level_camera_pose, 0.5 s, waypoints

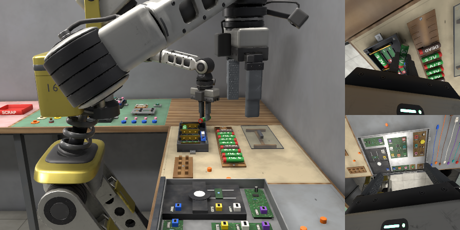R 114 134 548, 0 100 0, 7 0 -100, 110. L 121 380 1289, 0 100 0, 75 0 -66, 17. Base. Camera 449, -1 27 96, 100 3 0
R529533387500600500507500400110 L530595572500600500575500434017 B500500500

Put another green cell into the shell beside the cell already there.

L516597572499600500600501492000
